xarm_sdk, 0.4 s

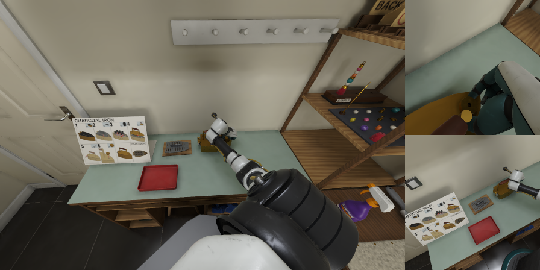R 419 -596 90, 21 -7 -98, -31 -95 0, 13, tips 15 26 125, 15 66 126, 7 43 74, -10 40 66, -22 39 59. Base. Camera 52 -59 761, 53 -46 -72, -66 -75 0
arm.set_servo_cartesian([419.1, -596.0, 89.9, -179.8, -12.8, -18.1])
arm.set_gripper_position(119)
arm.move_thumb(15.1, 26.5, 124.7)
arm.move_index(15.0, 66.3, 125.9)
arm.move_middle(6.7, 43.4, 74.5)
arm.move_ring(-9.8, 40.2, 65.6)
arm.move_little(-21.6, 39.1, 59.4)
base.move(0.0, 0.0, 0.0)

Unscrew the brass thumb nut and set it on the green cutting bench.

arm.set_servo_cartesian([420.2, -597.4, 89.5, -179.9, -12.0, -1.3])
arm.set_gripper_position(0)
arm.move_thumb(16.1, 39.3, 121.0)
arm.move_index(17.0, 51.6, 121.5)
arm.move_middle(6.7, 43.4, 71.5)
arm.move_ring(-9.8, 40.2, 62.6)
arm.move_little(-20.6, 39.1, 56.4)
base.move(-0.1, -0.1, 0.0)
